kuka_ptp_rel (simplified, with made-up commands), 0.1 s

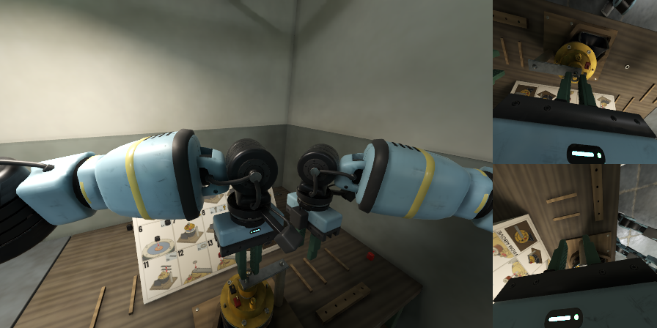R joints 135 30 -95 92 -77 92 125, 538 -139 141, 0 0 -100, -90 -43 -1, 30. L joints 136 12 -89 93 -73 94 -75, 462 -4 167, 0 0 -100, -40 92 1, 15. Torso joints 373. Base. Camera 219 0 466, 94 0 -34, 0 -100 0

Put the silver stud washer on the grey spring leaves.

L: GRIP(8.6)
